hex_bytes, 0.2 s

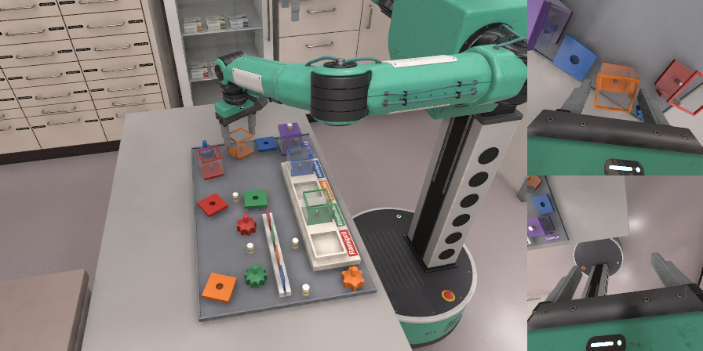R 64 400 1200, 0 100 0, -19 0 98, 110. L -90 650 918, 0 100 1, -79 1 -62, 74. Base. Camera 716, -2 66 75, 100 3 0

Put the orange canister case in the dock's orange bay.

8008008008008008000007FA80A8237E68087FC94D800800800
